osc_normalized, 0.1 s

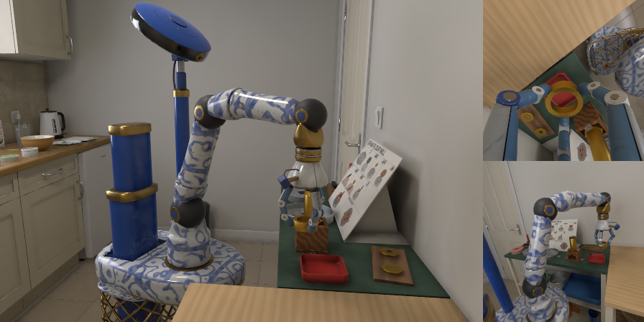R 481 -124 153, -1 0 -100, -68 73 1, 50, tips 0 -31 146, 28 16 146, -30 18 146. Base. Camera 716 -934 468, -44 88 -20, 89 45 0

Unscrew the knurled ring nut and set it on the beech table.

[0.024, -0.119, -0.084, -0.003, -0.001, -0.077, 0.50, 0.000, 0.000, 0.000, 0.000, 0.000, 0.000, 0.000, 0.000, 0.000, 0.000, 0.000, 0.000]
